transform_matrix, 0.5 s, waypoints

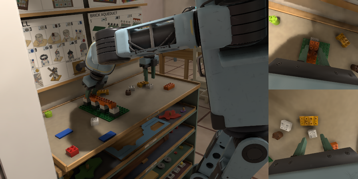R 356 -369 874, -1 0 -100, -52 -86 1, 47. L 587 -80 880, 46 -22 -86, -44 -90 -1, 31. Base. Camera 107 814 1305, 26 -89 -38, -96 -26 -5
right matrix: 0.856 -0.518 -0.006 0.356 -0.518 -0.856 -0.002 -0.369 -0.004 0.005 -1.000 0.874; gripper: 0.047
left matrix: 0.771 -0.442 0.458 0.587 -0.383 -0.897 -0.220 -0.080 0.508 -0.006 -0.861 0.880; gripper: 0.031
base: 0.000 0.000 0.000

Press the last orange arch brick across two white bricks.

right matrix: 0.851 -0.525 0.000 0.359 -0.525 -0.851 -0.008 -0.369 0.004 0.007 -1.000 0.833
left matrix: 0.771 -0.442 0.458 0.588 -0.383 -0.897 -0.220 -0.081 0.508 -0.006 -0.861 0.880; gripper: 0.000
